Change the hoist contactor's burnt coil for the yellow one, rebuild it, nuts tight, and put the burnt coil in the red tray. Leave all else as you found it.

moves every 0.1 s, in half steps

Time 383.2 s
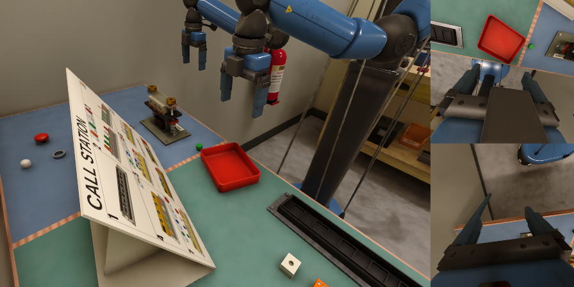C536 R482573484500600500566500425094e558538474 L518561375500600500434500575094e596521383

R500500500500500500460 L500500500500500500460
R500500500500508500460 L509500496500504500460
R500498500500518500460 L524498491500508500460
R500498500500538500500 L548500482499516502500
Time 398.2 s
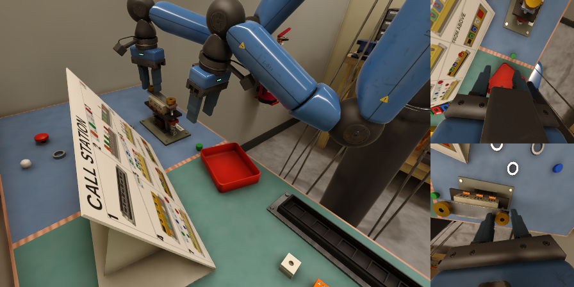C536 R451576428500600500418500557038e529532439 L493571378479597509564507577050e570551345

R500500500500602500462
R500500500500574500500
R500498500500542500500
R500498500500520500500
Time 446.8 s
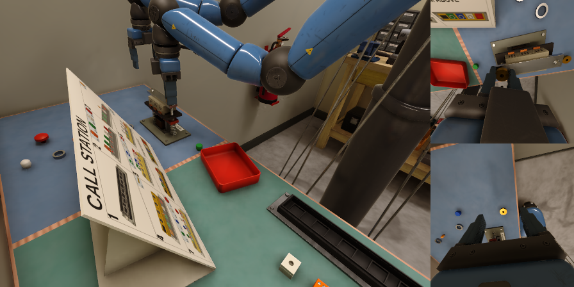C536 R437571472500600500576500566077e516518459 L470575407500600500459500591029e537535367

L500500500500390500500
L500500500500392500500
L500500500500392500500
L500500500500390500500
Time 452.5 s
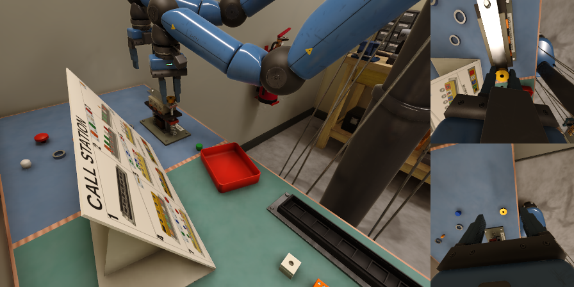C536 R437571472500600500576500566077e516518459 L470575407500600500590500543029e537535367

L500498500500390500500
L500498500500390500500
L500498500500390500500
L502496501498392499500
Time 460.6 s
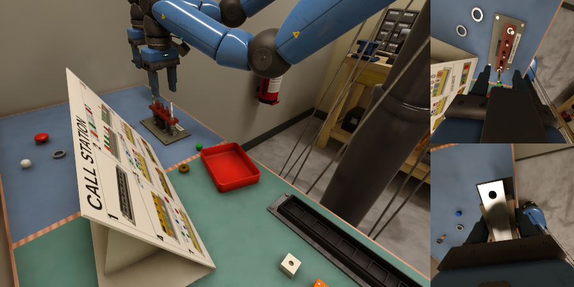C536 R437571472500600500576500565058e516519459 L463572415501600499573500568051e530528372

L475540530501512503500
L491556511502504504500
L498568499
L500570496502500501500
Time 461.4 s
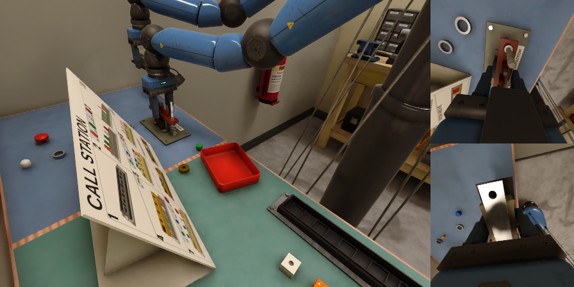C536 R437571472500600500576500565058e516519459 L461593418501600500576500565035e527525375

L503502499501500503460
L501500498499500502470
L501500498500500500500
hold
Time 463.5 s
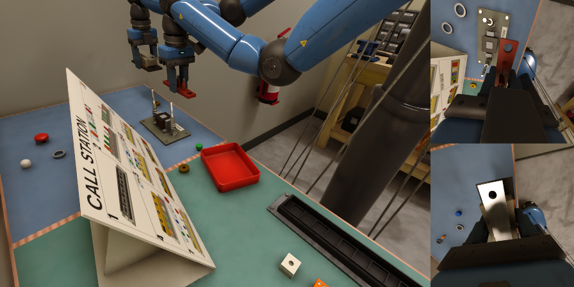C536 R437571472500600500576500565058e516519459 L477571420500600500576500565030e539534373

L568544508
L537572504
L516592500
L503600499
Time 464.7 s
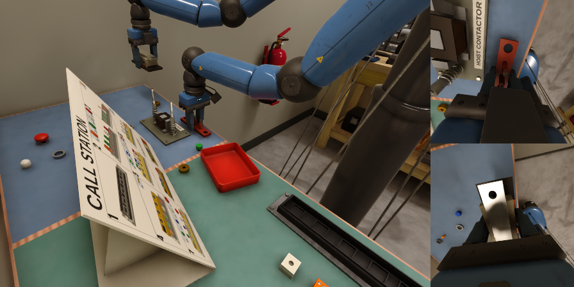C536 R437571472500600500576500565058e516519459 L487606421500600500576500565030e548540369

hold
hold
hold
hold
hold
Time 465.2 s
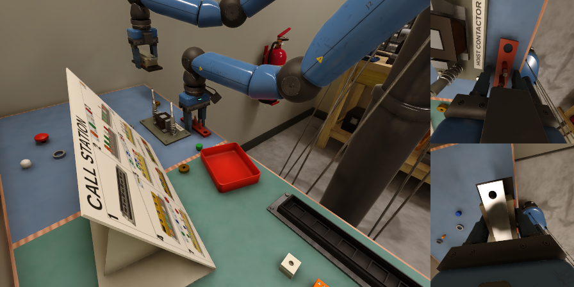C536 R437571472500600500576500565058e516519459 L487607421500600500576500565048e548540369

L501492498
L501480498
L503456499
L503430499500500500520
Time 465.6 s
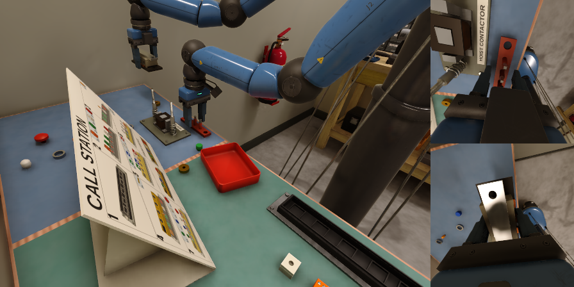C536 R437571472500600500576500565058e516519459 L487600421500600500576500565048e548541369

L502408501
L500398500
L494396499
L480404498
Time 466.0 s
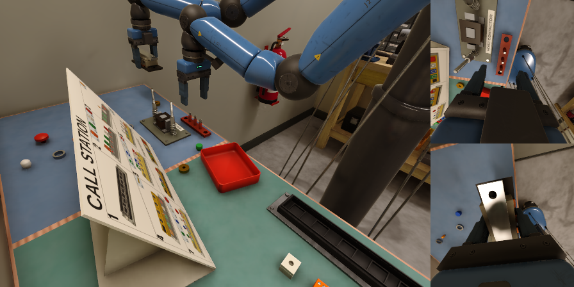C536 R437571472500600500576500565058e516519459 L486578420500600500576500565068e547539370

L450432494
L420464490
L404488489
L404504489
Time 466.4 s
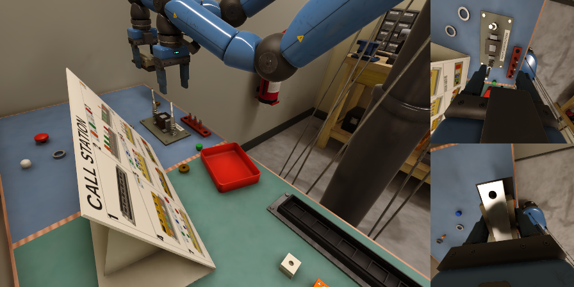C536 R437571472500600500576500565058e516519459 L468571419501600500576500565068e534531374

L431524491
L464544495
L488562497
L498574499
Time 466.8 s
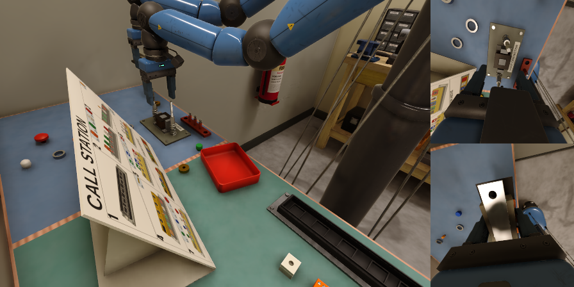C536 R437571472500600500576500565058e516519459 L461582418501600500576500565068e528525375

L503580499
L503578499
L502566501
L500548500502500501460
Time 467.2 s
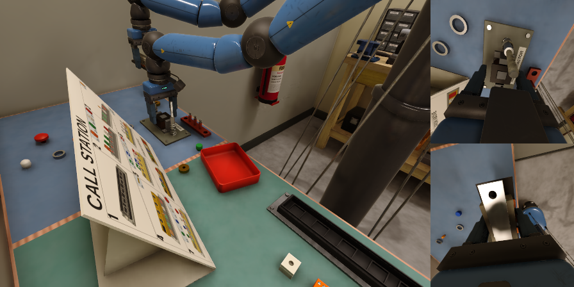C536 R437571472500600500576500565058e516519459 L461598418501600500576500565068e527524375

L500528500502500501460
L503512499499500502460
L503502499
L503500499500500500500
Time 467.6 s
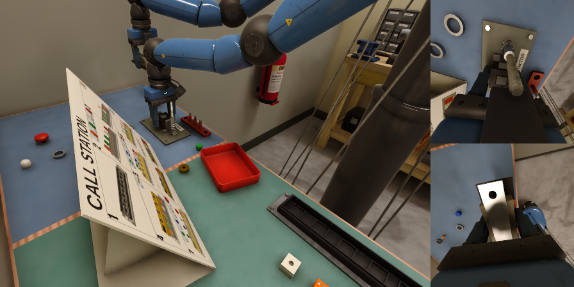C536 R437571472500600500576500565058e516519459 L461601418500600500576500565047e526523376

L500500500500500500460
L501500498500500500490
L501500498500500500490
L501500498500500500490
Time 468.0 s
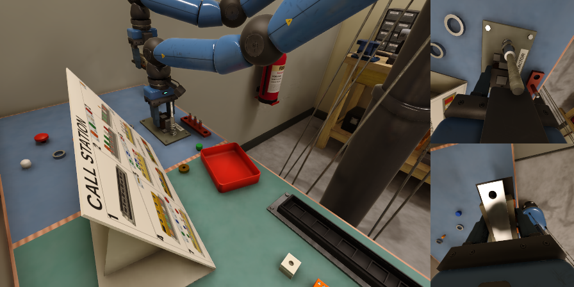C536 R437571472500600500576500565058e516519459 L461601418500600500576500565046e526523376

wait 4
L502496501
L502488501
L500472500
L501456498
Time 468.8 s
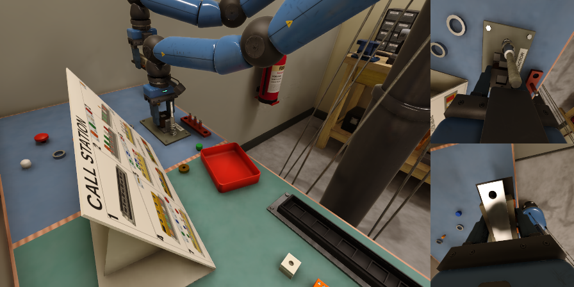C536 R437571472500600500576500565058e516519459 L461599418500600500576500565046e527524375

L503442499
L503436499
L502436501
L500438500
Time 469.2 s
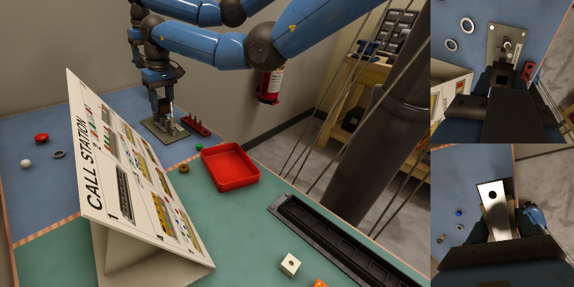C536 R437571472500600500576500565058e516519459 L461586418500600500576500565046e528526375

L500438500
L502440497
L510450487500496500500
L519464472500490500500
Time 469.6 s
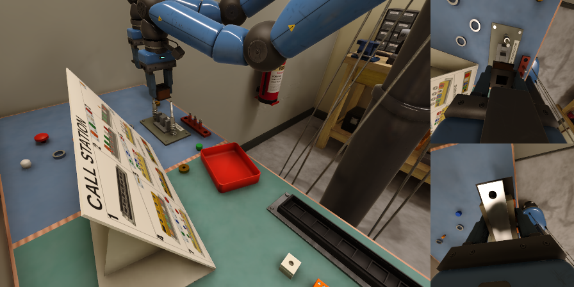C536 R437571472500600500576500565058e516519459 L461573417500600500575500566046e529526374

L535480444500480500500
L548490419500472500500
L554496409503468507500
L552500408509468512500
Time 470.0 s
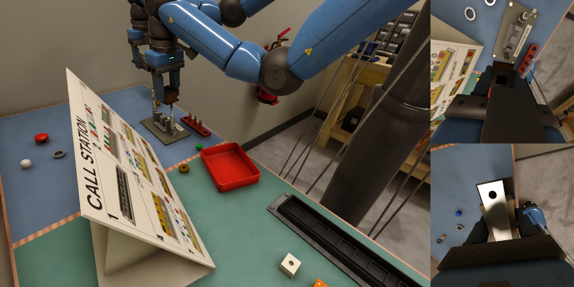C536 R437571472500600500576500565058e516519459 L470570401497600501561501579046e538537364

L553506406508468514500
L555512407507466511500
L555520407503466507500
L555528407502466501500
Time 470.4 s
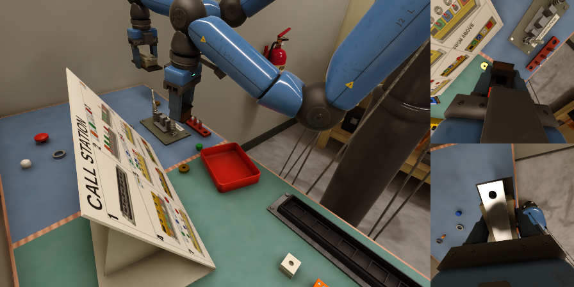C536 R437571472500600500576500565058e516519459 L482573381488599505540500592046e556548350

L555530407501466498500
L555530407500466496500
L558530406499466495500
L558530406498468492500
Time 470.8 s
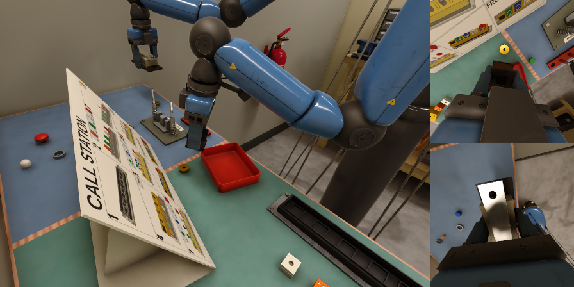C536 R437571472500600500576500565058e516519459 L494580360490599503515499599046e572552342

L558528406497468489500
L557528408498466487500
L559530409499466490500
L557530408499466490500
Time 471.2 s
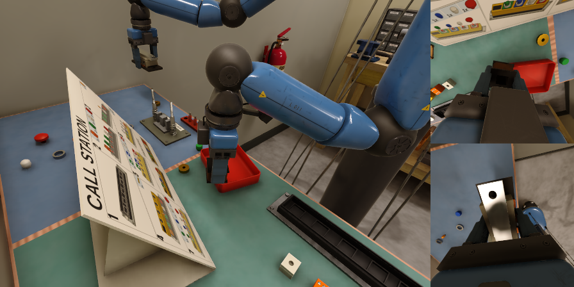C536 R437571472500600500576500565058e516519459 L506587340497600501489499599046e584552340

L555534412499468495500
L548540419499472497500
L535550442498480499500
L519558467498488499500
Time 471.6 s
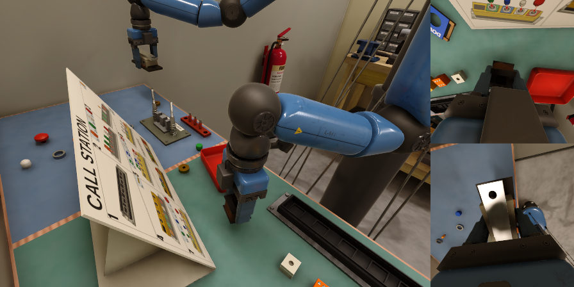C536 R437571472500600500576500565058e516519459 L516596323500600501469499595046e592552342

L507552488
L502538497
L501522498
L503510499499500502518
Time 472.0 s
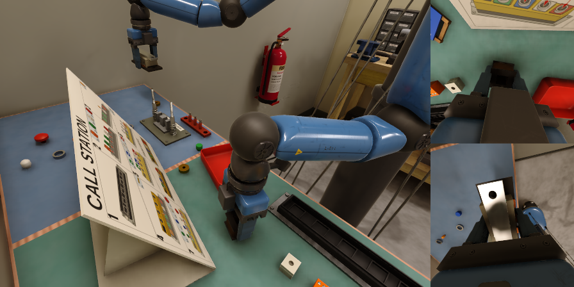C536 R437571472500600500576500565058e516519459 L517605321501600500467500594046e593552343

L502502501
hold
hold
hold
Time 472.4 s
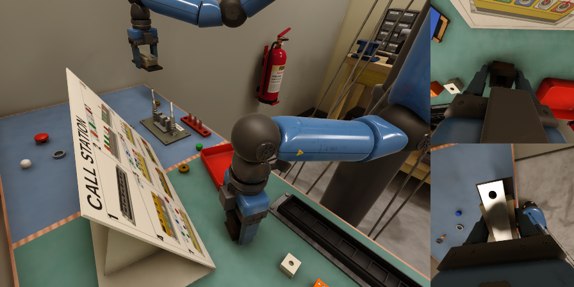C536 R437571472500600500576500565058e516519459 L517605322500600500467500594064e594552343

hold
hold
hold
L501492498
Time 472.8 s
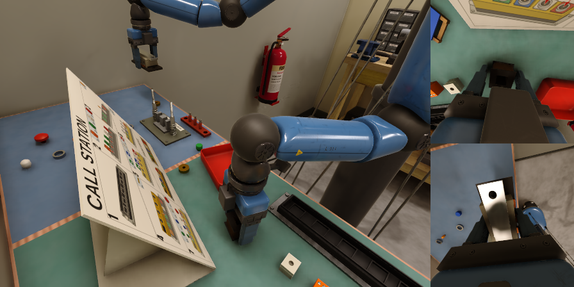C536 R437571472500600500576500565058e516519459 L517605322500600500467500594064e594552343

L501484498
L501464498
L501446494500498500505
L500446472500492500500
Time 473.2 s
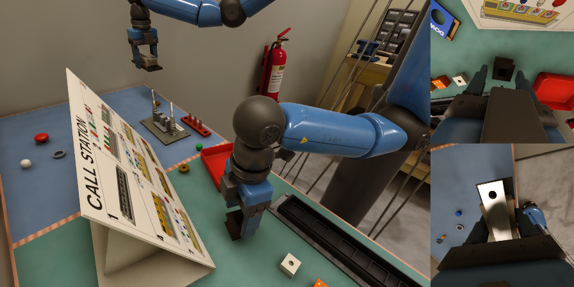C536 R437571472500600500576500565058e516519459 L517596320500600500466500594064e593552343

L500456449501486498500
L500472421501478498500
L500488402500472500500
L501496393500470500500
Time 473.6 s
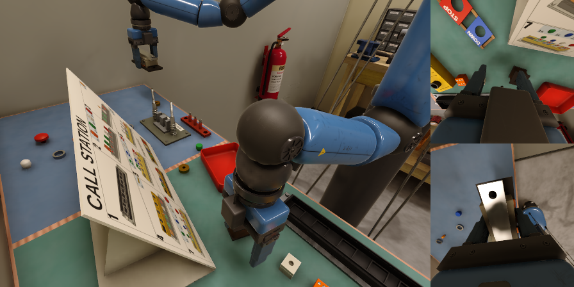C536 R437571472500600500576500565058e516519459 L516591302500600501449499586069e585552341

L500496391500470500500
L498496390498470499500
L497496391498468499500
L499496392497468501500
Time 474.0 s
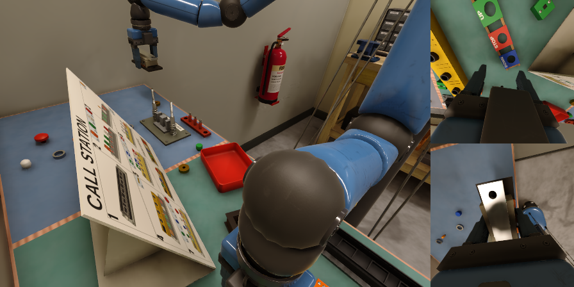C536 R437571472500600500576500565058e516519459 L516590278500600501431499572069e574552332

L500494391497470501500
L500494391498470499500
L500496391500468500500
L499496392500468500500
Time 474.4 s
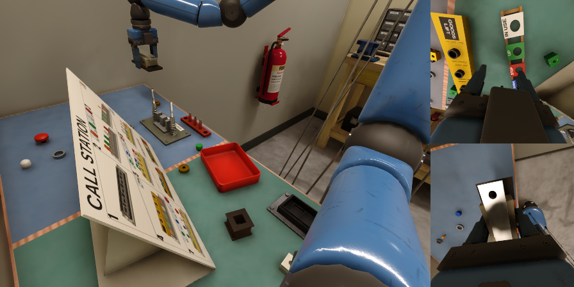C536 R437571472500600500576500565058e516519459 L515589254500600501416499554069e565548317

L499494392498470499500
L499494392497470501500
L499494392497470501500
L499496392500470500500
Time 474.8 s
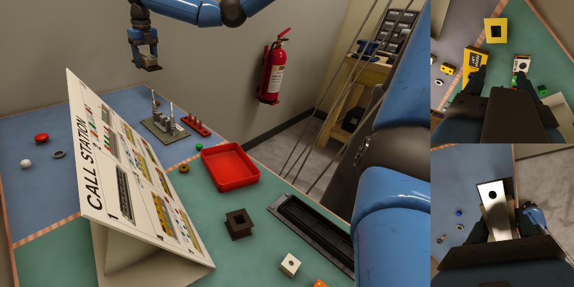C536 R437571472500600500576500565058e516519459 L515588230500600500406500533069e557539300

L500498398500470500500
L500508418497476501500
L497516442497484501500
L500522469
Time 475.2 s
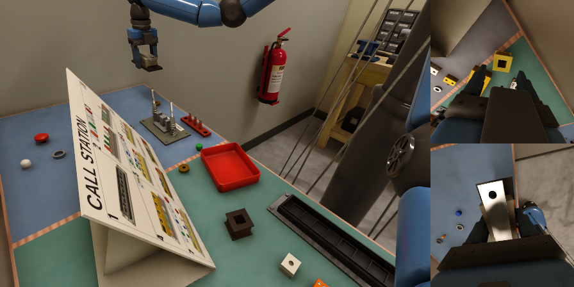C536 R437571471500600500576500565058e516519459 L514591214500600500401500517069e553528285

L501522491499498502500
L500516500
L500508500
hold
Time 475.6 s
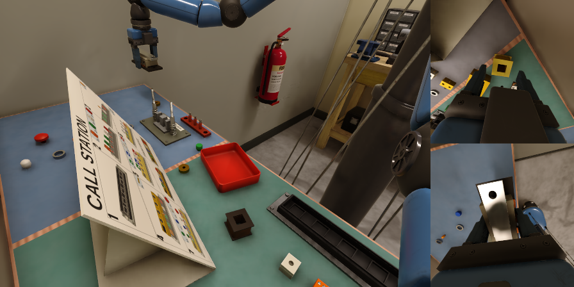C536 R437571472500600500576500565058e516519459 L514594214500600500401500517069e552526284

hold
hold
L502506501
L502516501
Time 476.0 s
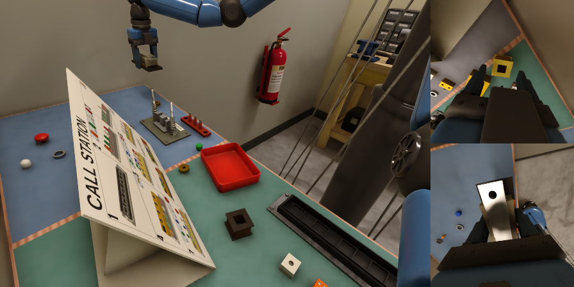C536 R437571472500600500576500565058e516519459 L514595214500600500401500517069e552527284

L501530503500498500500
L501538503
L502538501
L503532499498500499460
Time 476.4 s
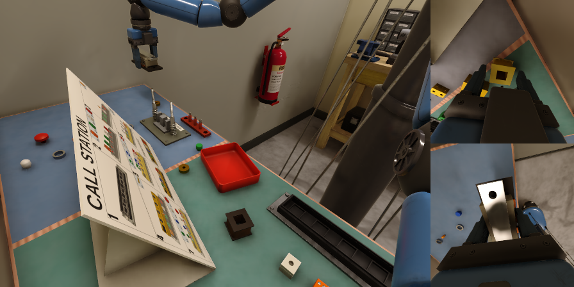C536 R437571472500600500576500565058e516519459 L515603214500600500401500516069e552525283

L503520499498500499460
L502510501500500500460
L500502500
L500500500500500500460
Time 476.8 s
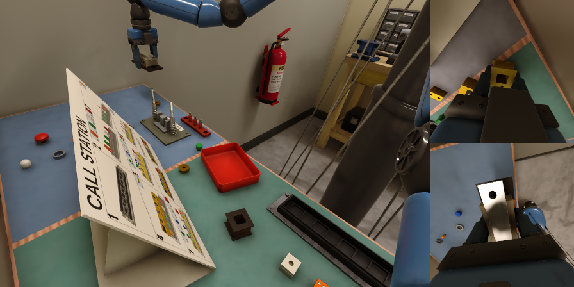C536 R437571472500600500576500565058e516519459 L515605214500600500401500516045e551524282

L502502501500500500460
L501502498500500500490
L501502498500500500490
L502502501500500500490
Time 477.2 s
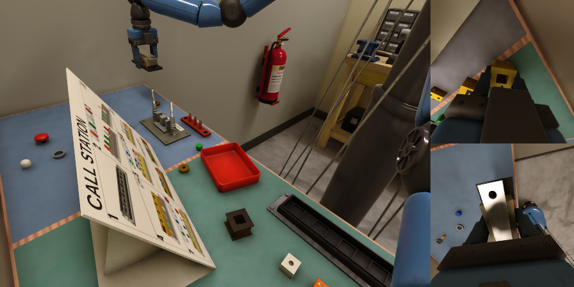C536 R437571472500600500576500565058e516519459 L514605214500600500401500516045e551524282

hold
hold
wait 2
L501494498
L501482498
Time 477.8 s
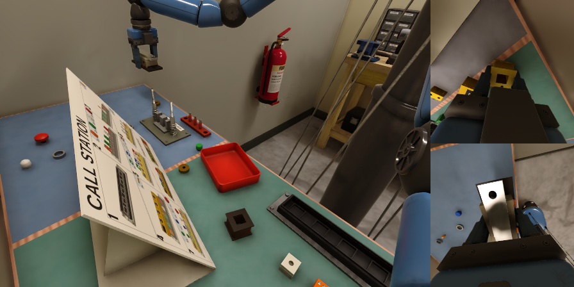C536 R437571472500600500576500565058e516519459 L515605214500600500401500516045e551525282

L500454500
L501432505500502500500
L500428523500508500500
L502436548500514500500
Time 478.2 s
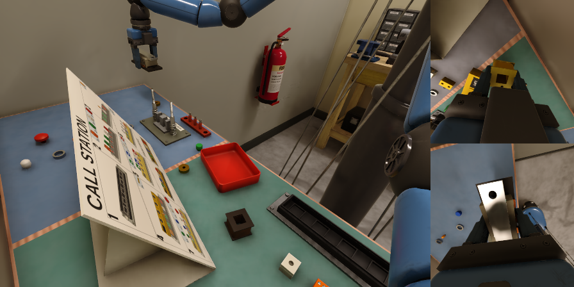C536 R437571471500600500576500565058e516519459 L514593216500600499402500519045e553529287

L501458577500522500500
L499478599503530499500
L497490610503534499500
L499490611500536500500
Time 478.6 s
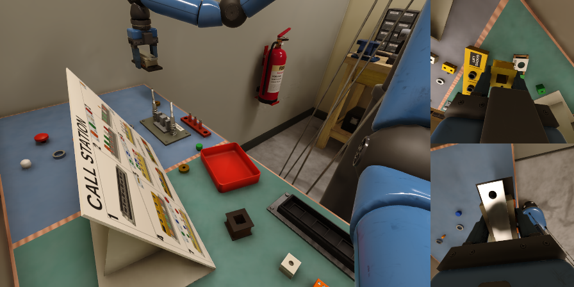C536 R437571472500600500576500565058e516519459 L514586236500600500408500538045e558541302

L501492612500536500500
L498492613503536499500
L497492610500534500500
L497490610496534502500
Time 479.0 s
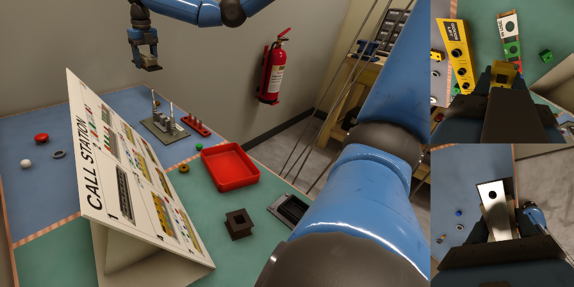C536 R437571472500600500576500565058e516519459 L514584261500600499421501562045e564548319

L497490610494536506500
L497492610495536509500
L496492609496534507500
L493490610496534507500
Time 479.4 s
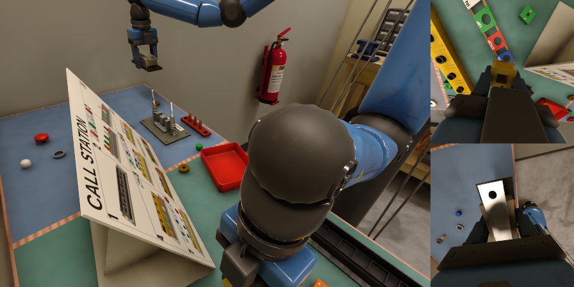C536 R437571472500600500576500565058e516519459 L513582285494600495440501580045e575552334

L486490610496536507500
L478490608499536506500
L467490606499534506500
L457490604499534506500
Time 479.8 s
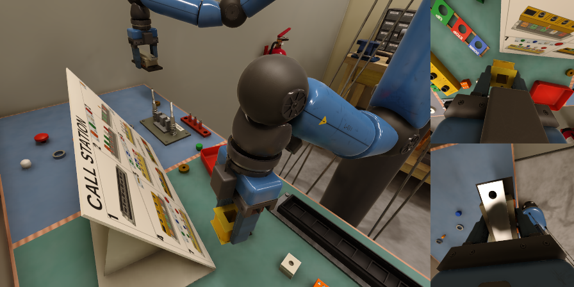C536 R437571472500600500576500565058e516519459 L508580309488599494463501593046e584552340

L451488601501534505500
L451488601501532505500
L451488601501532505500
L452488604501534505500
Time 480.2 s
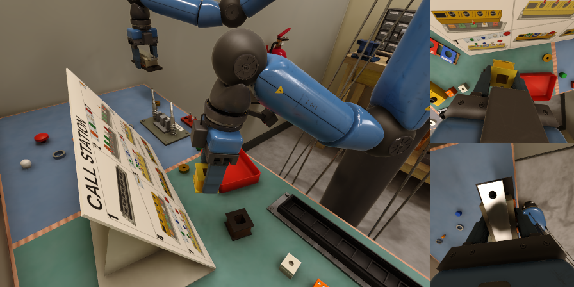C536 R437571472500600500576500565058e516519459 L498577331484599497486501599046e580552339

L452488604502534504500
L452488604502532501500
L452486604502532501500
L453486602500534500500
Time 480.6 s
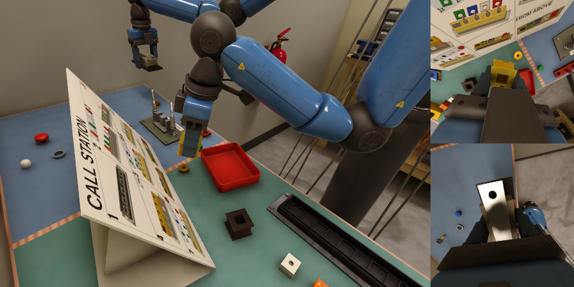C536 R437571472500600500576500565058e516519459 L488575354482598502511500599046e570552342

L453488602499534497500
L455488603499532495500
L455486603499532495500
L456486602497534493500
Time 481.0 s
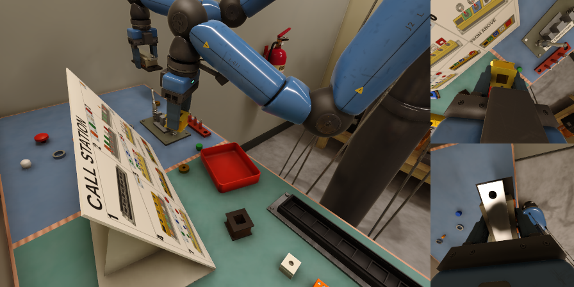C536 R437571472500600500576500565058e516519459 L478572376487599504535501594046e555548349

L459490601494534490500
L459492601494532487500
L457494600494532487500
L457496600495532488500
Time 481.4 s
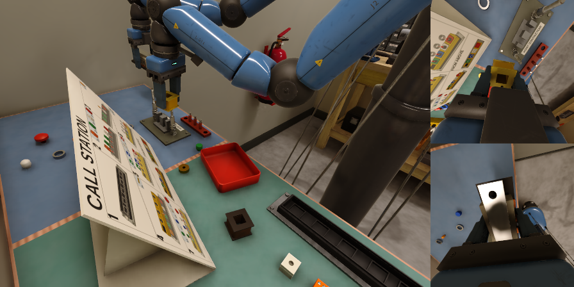C536 R437571472500600500576500565058e516519459 L469571398497600501557501582046e538538363

L460500595497532493500
L464504584500530500500
L475520557502524501500
L487540530502516501500
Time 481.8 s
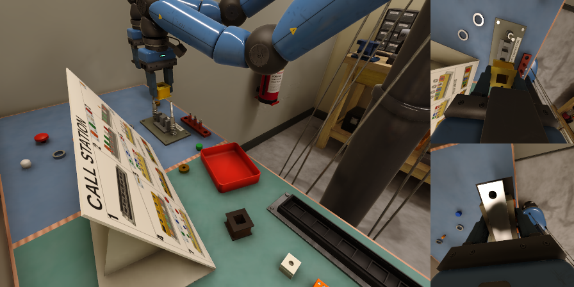C536 R437571472500600500576500565058e516519459 L461574416501600499574500568046e528526374

L496556511
L499562502
L501554498
L501540498
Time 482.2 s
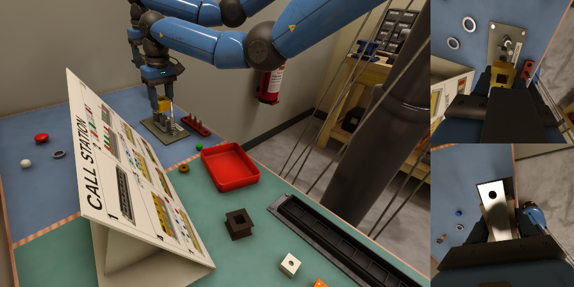C536 R437571472500600500576500565058e516519459 L461586417500600500576500565046e528526374

L501522498
L501508498
hold
L503498499
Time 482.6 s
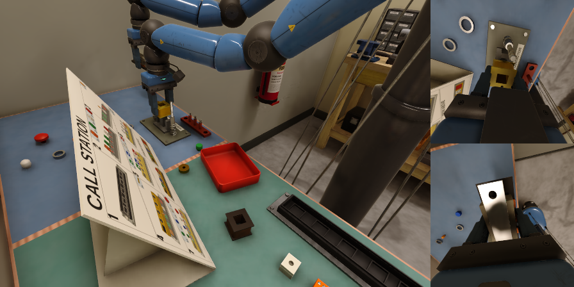C536 R437571472500600500576500565058e516519459 L461590417500600500576500565046e528526374

hold
hold
L502500501
L503502499
L504506500
